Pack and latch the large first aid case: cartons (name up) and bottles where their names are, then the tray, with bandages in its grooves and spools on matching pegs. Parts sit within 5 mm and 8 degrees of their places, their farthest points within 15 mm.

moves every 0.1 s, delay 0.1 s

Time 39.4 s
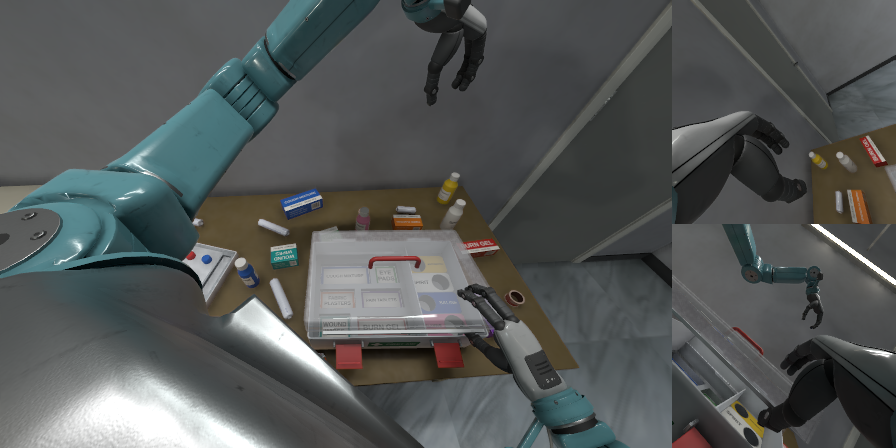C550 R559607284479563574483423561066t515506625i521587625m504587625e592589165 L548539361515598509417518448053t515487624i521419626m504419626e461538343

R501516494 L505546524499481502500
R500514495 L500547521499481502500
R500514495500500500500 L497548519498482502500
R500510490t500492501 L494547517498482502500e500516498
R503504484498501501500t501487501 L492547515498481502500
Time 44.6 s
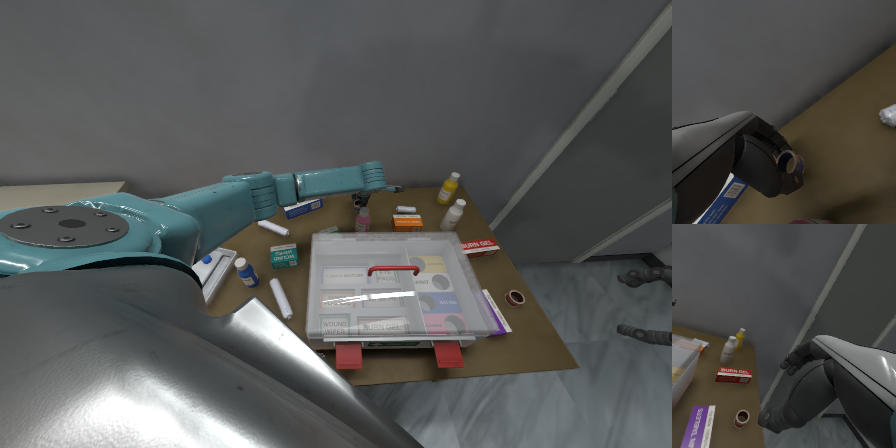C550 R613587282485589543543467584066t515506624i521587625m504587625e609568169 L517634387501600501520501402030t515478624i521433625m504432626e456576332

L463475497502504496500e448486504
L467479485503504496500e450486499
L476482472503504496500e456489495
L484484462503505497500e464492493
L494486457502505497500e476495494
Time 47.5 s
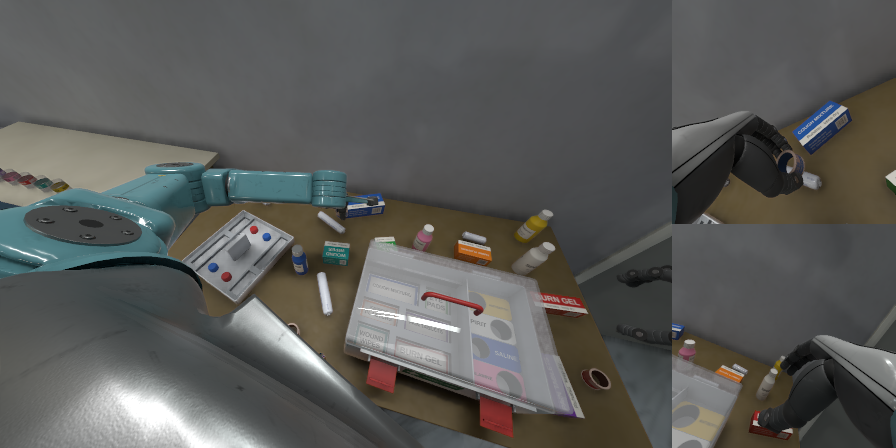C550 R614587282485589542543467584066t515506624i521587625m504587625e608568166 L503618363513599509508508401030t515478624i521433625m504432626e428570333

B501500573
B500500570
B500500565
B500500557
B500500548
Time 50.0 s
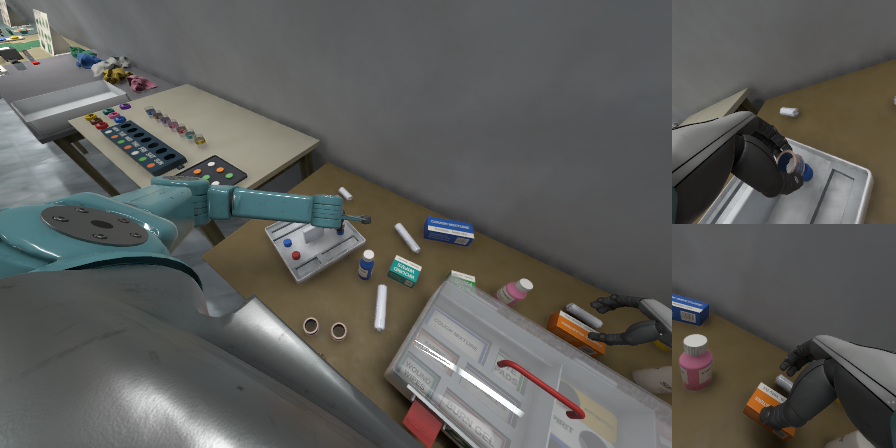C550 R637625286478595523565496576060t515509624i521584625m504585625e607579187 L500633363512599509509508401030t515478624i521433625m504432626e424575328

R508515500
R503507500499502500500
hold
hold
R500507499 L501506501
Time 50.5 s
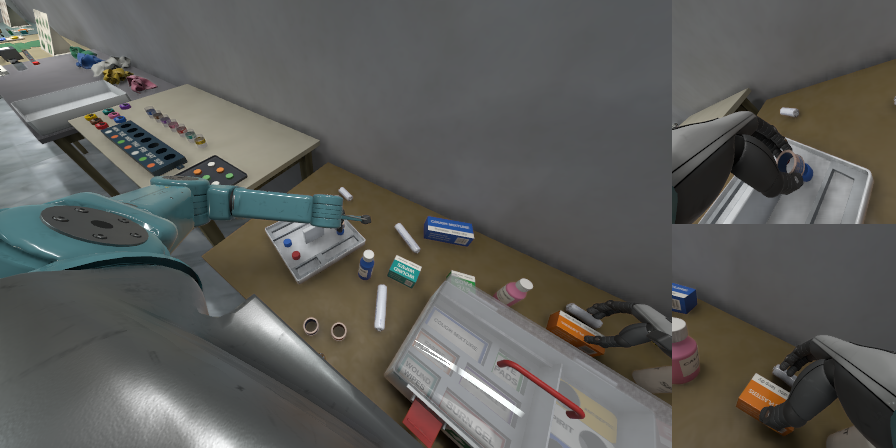C550 R640630286477595521568500574060t515509624i521584625m504585625e606581191 L501633363513599509509508401030t515478624i521433625m504432626e424575328

R501515499 L502512502499500500500
R500518500 L502514501
R500515500 L501511501500500501500
R500513500 L501508502498500504500
R500512500 L503506502496500506500
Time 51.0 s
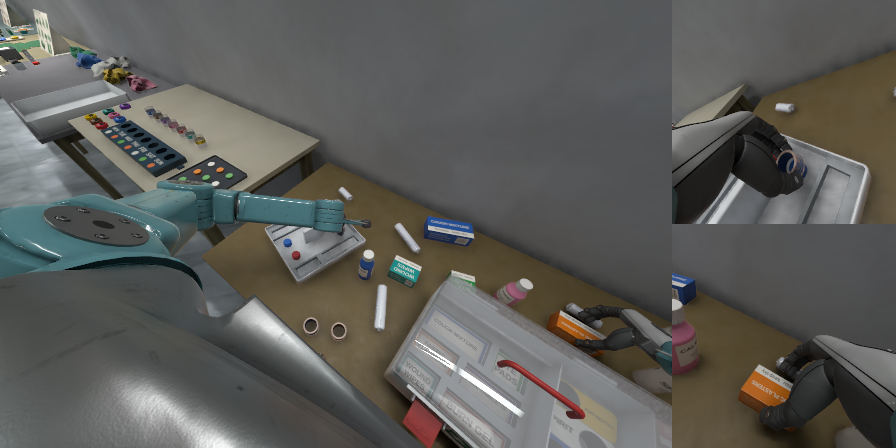C550 R640636285477595521567500574060t515509624i521584625m504585625e605583192 L501638364512599509509508401030t515478624i521433625m504432626e426577327

L504507502494501508500e516500506
R500503500 L503509502494501509500
R500500500 L502506502496500506500
hold
hold
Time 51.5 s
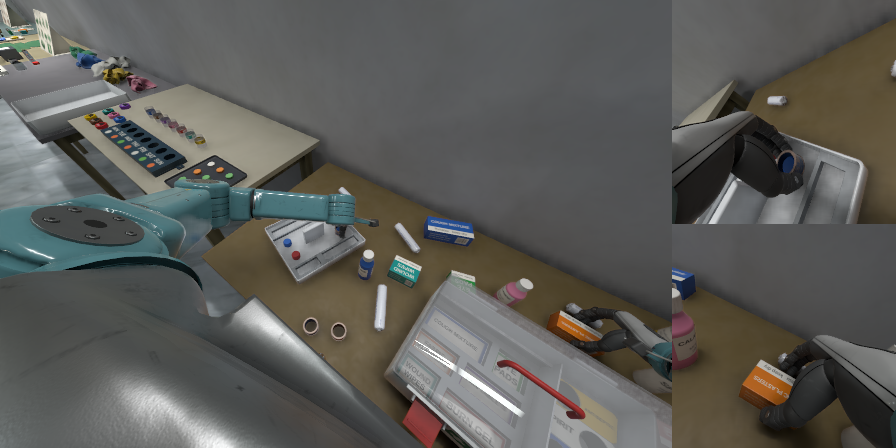C550 R640640285477595521568500574060t515509624i521584625m504585625e604584193 L502642365499600500508500400030t515478624i521433625m504432626e433578329

hold
hold
hold
L499500500
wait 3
Rt500506500i500495500m500495500 Lt500494499i500503499m500502499
Lt499500500i500501500m500501500
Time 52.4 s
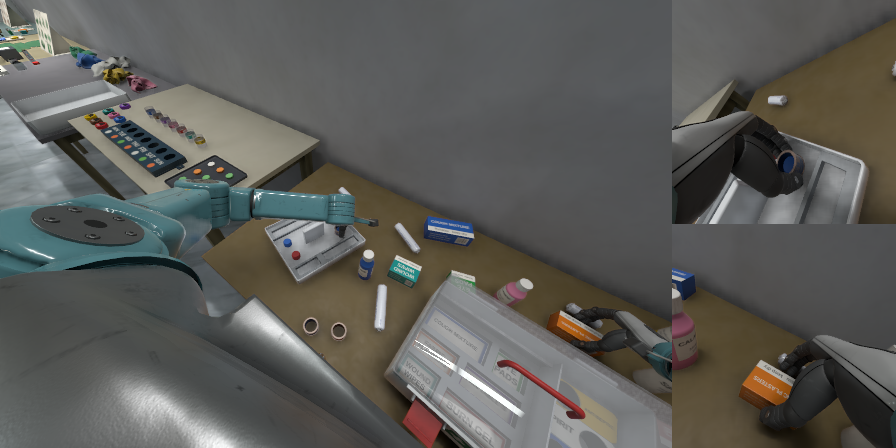C550 R640639285477595521568500574060t515509624i521584625m504585625e604584193 L502642365499600500508500400030t515478624i521433625m504432626e433578329

Ri500495500m500495500 Lt500501500i500499500m500499500
Rt500504500i500495500m500495500 Lt500501500i500498500m500498500
Rt500504500i500495500m500495500 Lt500502500i500498500m500497500
Rt500504500i500495500m500495500 Lt500503500i500497500m500497500
Rt500499500i501500500m499500500 Lt500503500i500496500m500496500
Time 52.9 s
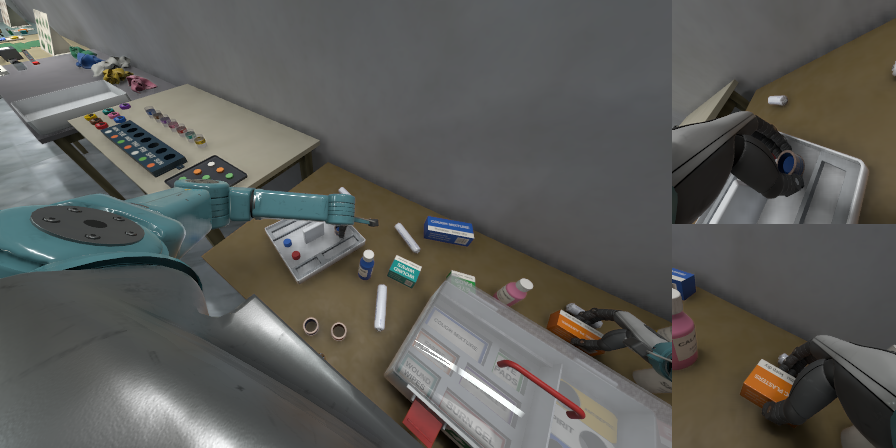C550 R640639285477595521568500574046t515516624i521576625m504576625e604584193 L502642365499600500508500400036t515480624i521430625m504429626e433578329

Rt500504500i500499500m500500499 Lt500501500i500496500m500496500
Rt500509499i500496499m500499499
Rt501511498i500494499m500497499
R500495500t501509499 L500495500
R500485500t501510499i500493500m500495500 L500486500
R499473502i499493499 L497477503
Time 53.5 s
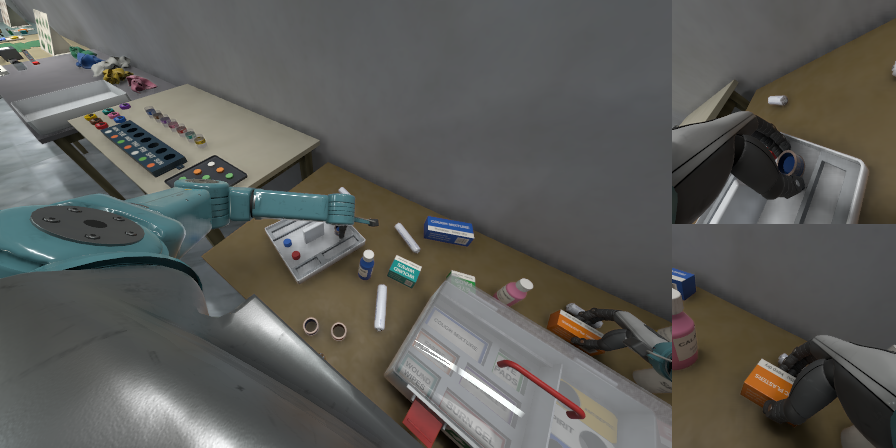C550 R640639285477595521567500574043t515518624i521576625m504576625e604584192 L502641365499600500508500400042t515482624i521426625m504425626e433578329

R495463505 L492472506
R489457511500499500500 L485469512
R482456516500498500500 L476467519
R474458521500496500500 L469470524
R468463525500493500500e505491519 L466476526e472473500
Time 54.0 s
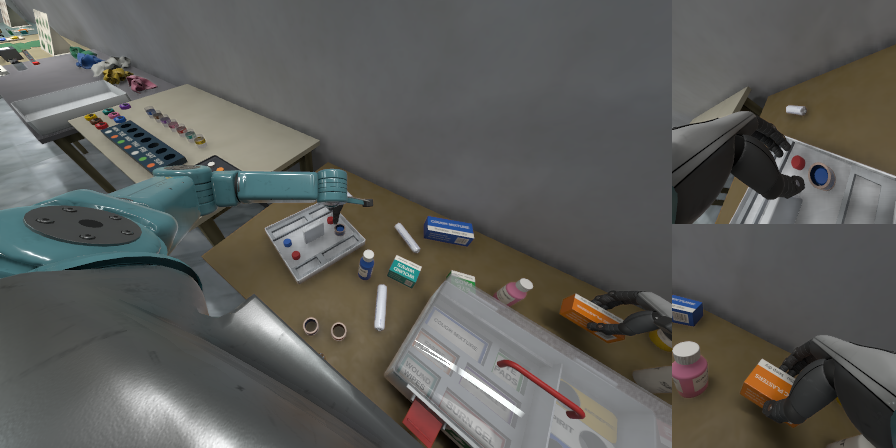C550 R637622289477595521567500574042t515517624i521575625m504575625e607579192 L497628368499600500508500400042t515482624i521426625m504425626e426570332

R465469528500492500500e503492524 L470482523
R462475531500491500500 L478486517
R459481532500490500500 L488491511
R457486532500490500500 L495496505
R456491532500490501500
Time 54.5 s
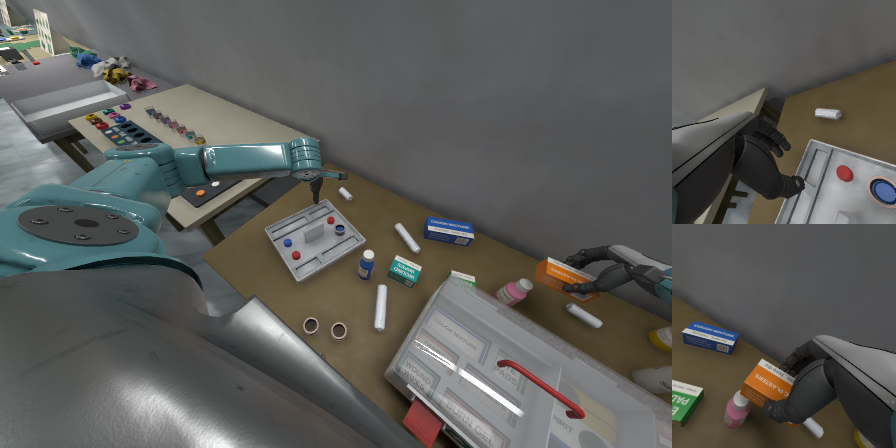C550 R617605305475595517555500584042t515517624i521575625m504575625e608576205 L483617380499600500508500400042t515482624i521426625m504425626e416560331

R456495532500490501500
R455499531500490500500
R454503531500490500500
R454506530501490500500
R455509529501490500500
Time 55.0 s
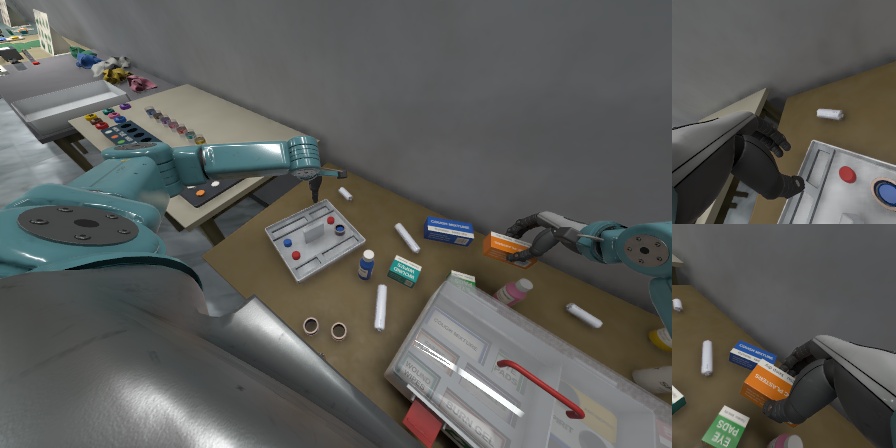C550 R595602319472595512540500592042t515517624i521575625m504575625e601577223 L482617380499600500508500400042t515482624i521426625m504425626e415560331

R454512528500491500500
R454515527500491500500
R455518526500492500500e477501525
R456521524501494500500e475501523
R456523522501496500500
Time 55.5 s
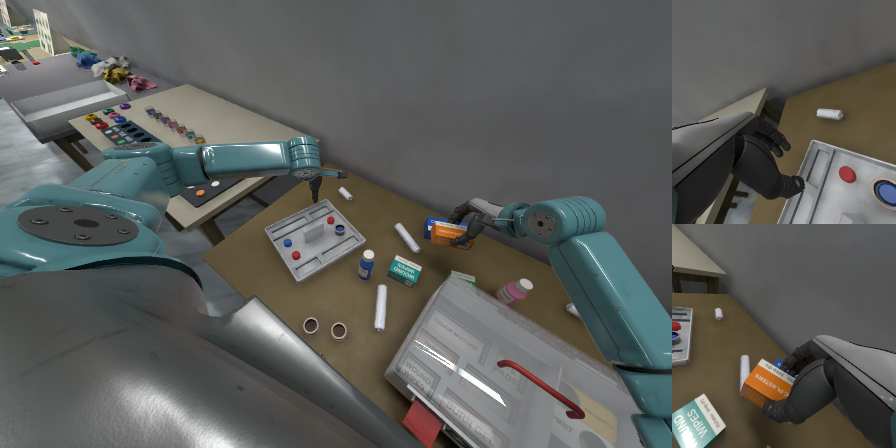C550 R569610336470595506522500597042t515517624i521575625m504575625e589578238 L482617380499600500508500400042t515482624i521426625m504425626e415560331

R456526520
R457530517e471503518
R460532515e477497517
R467531510e483495514
R476527505e487496510
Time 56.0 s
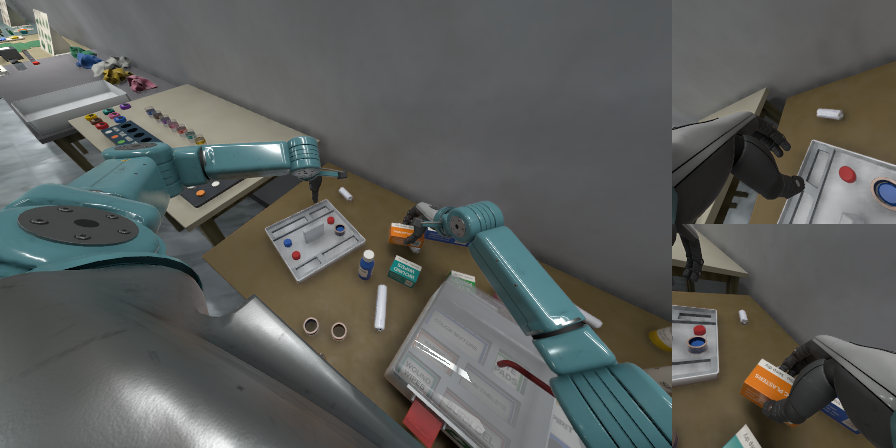C550 R546625346470595506519500598042t515517624i521575625m504575625e574579249 L482617380499600500508500400042t515482624i521426625m504425626e415560331

R485519502e491498506
R493509501e496498504
R498504500e500498502
hold
hold
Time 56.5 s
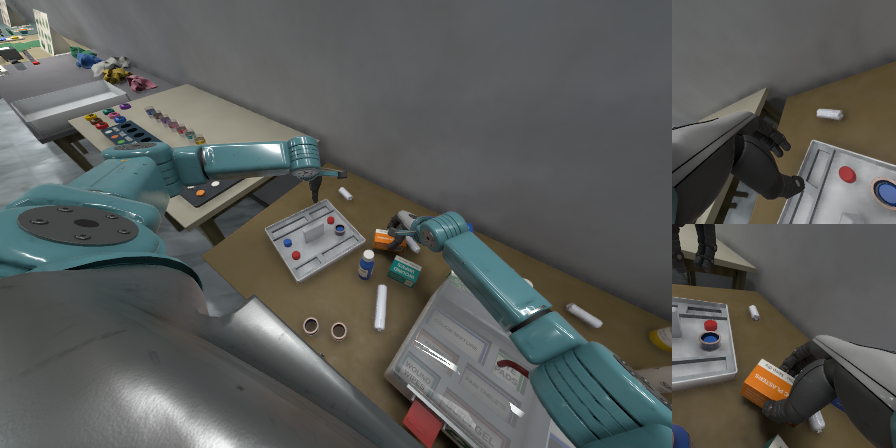C550 R538633348470595506519500598042t515517624i521575625m504575625e570577252 L482617380499600500508500400042t515482624i521426625m504425626e415560331

hold
R499507499499500499500
R498515499499499498500e496497504
R498516499e496496505
R501511500e498497503
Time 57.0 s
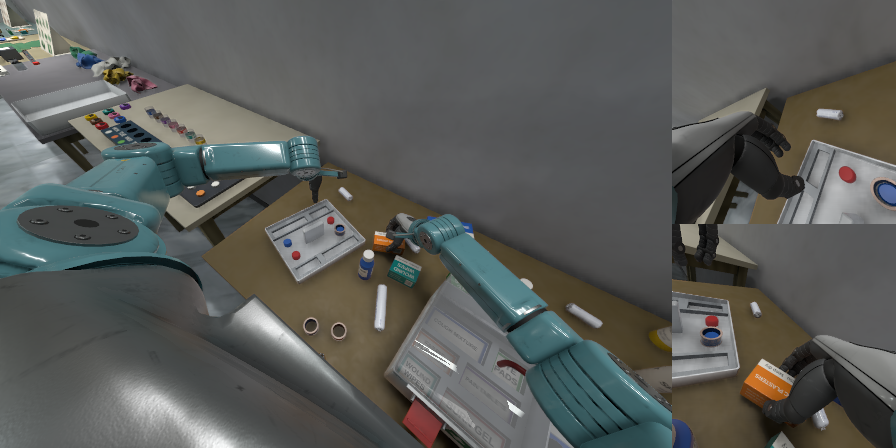C550 R538636347471596505518500598042t515517624i521575625m504575625e569577253 L482617380499600500508500400042t515482624i521426625m504425626e415560331

hold
R500501500
hold
hold
Rt500505500i500497500m500498500 Lt500504500i500495500m500495500
Rt501500500i500499500m500499500 Lt500510500i500489500m500490500
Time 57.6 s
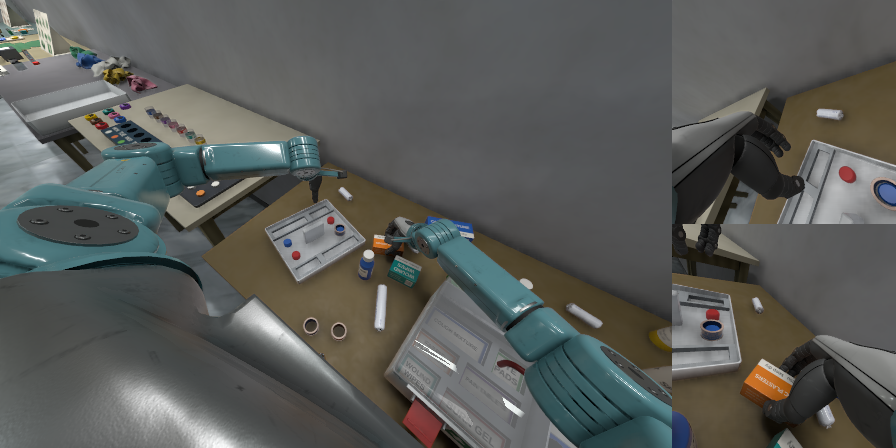C550 R538639347472596505518500598042t515517624i521575625m504575625e569576253 L482617380499600500508500400042t515482624i521426625m504425626e415560331

Rt500499500i500501500m500501500 Lt500515500i500485500m500485500
Rt500499500i500502500m500502500
Rt500499500i500502500m500503500
Rt500498500i500503500m500503500
Rt500495500i500506500m500506500
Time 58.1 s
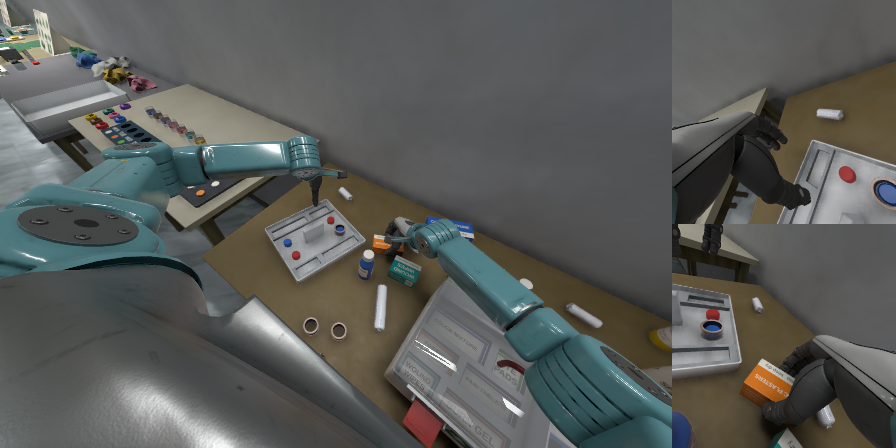C550 R538639347472596505518500598047t515515625i521577625m504577626e569576253 L482617380499600500508500400072t515497625i522410625m504409626e415560331

hold
hold
hold
R500495500 L506497498500502500500
R500485500e510490502 L517493494500506500500
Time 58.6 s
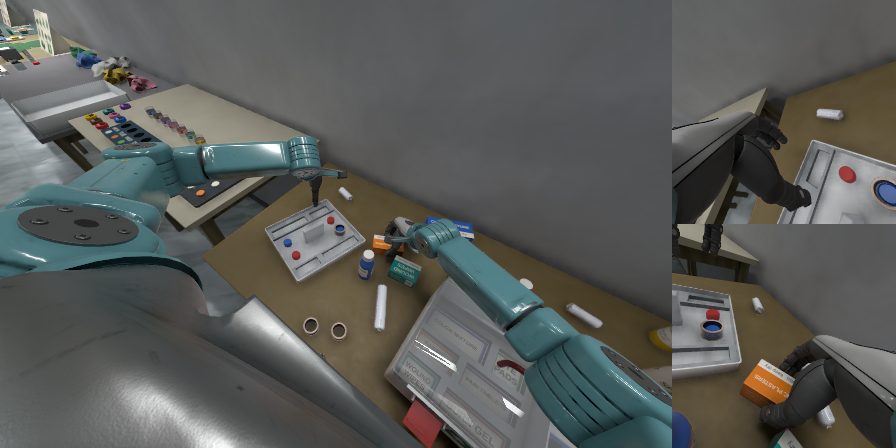C550 R538639347472596505518500598057t515510625i521583625m504583626e569576253 L482617380499600500508500400073t515498624i522410625m504409626e415560331

R506476499e518485501 L528488490500511500500
R515471497e524485498 L536486486500515500500
R526470495e529487493 L540486484500518500500
R538471492e533487488 L541487482500519500500
R547474490499501500500e533487485 L539488483500519499500
